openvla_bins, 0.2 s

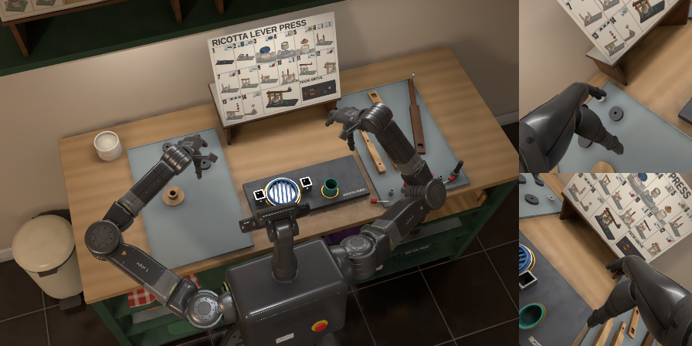R 259 -122 1857, -2 52 86, -57 -71 42, 96, tips 15 -12 123, 21 106 124, 4 106 125, -13 107 122, -28 104 102. L -190 -44 1886, 15 45 88, -6 89 -45, 96, tips 15 12 123, 24 -103 125, 6 -106 126, -10 -41 66, -21 -39 59. Base. Camera 1708, 1 -51 -86

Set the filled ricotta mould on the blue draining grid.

128 128 128 128 128 128 255 128 128 128 128 128 128 128 128 128 128 128 128 128 128 128 96 119 132 130 118 101 255 128 128 128 128 128 128 128 128 128 128 128 128 128 128 128 128 128 128
